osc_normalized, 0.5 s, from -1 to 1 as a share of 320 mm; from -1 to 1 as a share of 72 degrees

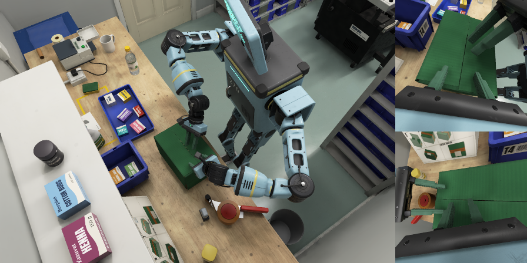R 429 134 231, 43 40 -81, 40 -89 -23, 31. L 435 211 209, 12 -70 -70, -99 -16 0, 60. Base. Camera 638 676 1398, -20 -44 -87, -89 45 -2

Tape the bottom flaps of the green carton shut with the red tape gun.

[0.035, -0.053, 0.004, -0.018, -0.339, 0.042, -0.83, 0.000, 0.000, 0.000, 0.000, 0.000, 0.000, -0.09, 0.000, 0.000, 0.000]
